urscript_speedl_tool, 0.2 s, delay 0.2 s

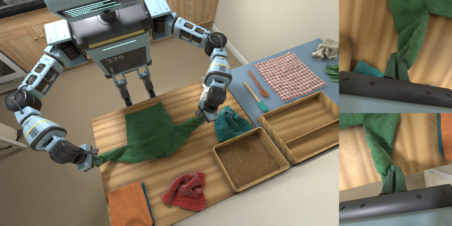R -394 809 164, 27 96 1, 35 -8 -93, 4. L 141 816 376, -20 97 -16, -39 8 92, 4. Base. Camera 1704, -4 88 47, 100 5 0

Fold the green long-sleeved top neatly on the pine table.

speedl(in_tool([-0.012, -0.088, 0.023, 0.00, 0.01, -0.18]), a=5) # right
rq_move(241) # right
speedl(in_tool([-0.010, 0.085, 0.020, 0.01, 0.01, 0.18]), a=5) # left
rq_move(253) # left
set_base([0.000, 0.000, 0.00])
